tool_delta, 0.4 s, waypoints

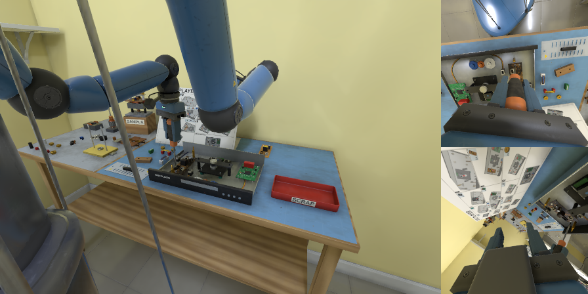R 7 194 816, -68 60 43, 11 66 -74, 50. L -164 269 656, 0 100 0, -79 0 61, 30. Base. Camera 436, 0 43 90, 100 -1 0

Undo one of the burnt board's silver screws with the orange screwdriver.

R499500500 L501500500500500603471 B500500500
